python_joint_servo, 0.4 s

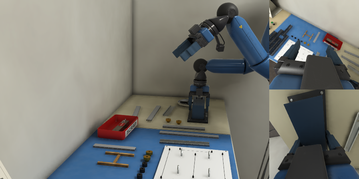R joints -19 8 82 0 -90 -77, 466 -84 43, 0 0 -100, 99 10 0, 76. L joints 26 2 140 0 -93 0, 480 408 372, 68 33 -66, 44 -90 0, 94. Torso joints 839. Base. Camera 265 1575 497, 31 -93 -21, -95 -32 0
right.servo_j([-0.330, 0.145, 1.436, -0.003, -1.577, -1.346])
right.gripper.move(0.076)
left.servo_j([0.448, 0.039, 2.437, -0.004, -1.625, 0.002])
left.gripper.move(0.094)
torso.move(0.839)
base.move(0.000, 0.000, 0.000)

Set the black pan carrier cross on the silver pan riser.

right.servo_j([-0.301, 0.146, 1.616, -0.004, -1.757, -1.376])
left.servo_j([0.447, 0.038, 2.437, -0.005, -1.625, 0.003])
base.move(0.000, 0.000, 0.001)
